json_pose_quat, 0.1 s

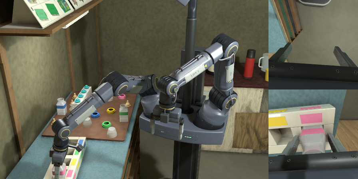R 610 -441 78, 5 -15 -99, 94 33 0, 74. L 445 15 279, 0 0 -100, 0 100 0, 110. Base. Camera 1516 303 988, -84 -34 -41, -37 93 -1
{"right": {"position": [0.610, -0.441, 0.078], "rotation": [0.065, 0.575, 0.814, -0.046], "gripper": 0.074}, "left": {"position": [0.445, 0.015, 0.279], "rotation": [0.001, 0.000, -1.000, -0.001], "gripper": 0.110}, "base": [0.000, 0.000, 0.000]}

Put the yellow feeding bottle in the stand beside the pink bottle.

{"right": {"position": [0.610, -0.441, 0.082]}, "base": [0.000, 0.000, 0.001]}
